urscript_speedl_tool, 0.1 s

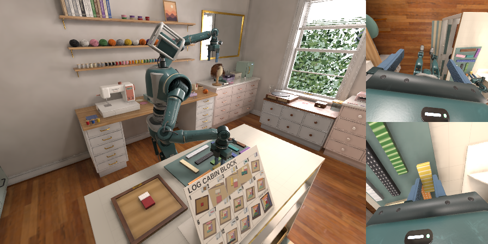R 204 642 739, 0 100 0, 62 1 -78, 29. L 254 170 1522, 0 100 0, 41 0 -91, 110. Base. Camera 1555, 0 45 89, 100 0 0

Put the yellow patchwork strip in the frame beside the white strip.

speedl(in_tool([-0.246, -0.016, -0.016, 0.04, 0.04, 0.83]), a=5) # right
rq_move(202) # right
speedl(in_tool([0.000, 0.000, 0.000, 0.00, 0.00, 0.00]), a=5) # left
rq_move(0) # left
set_base([0.000, 0.000, 0.00])
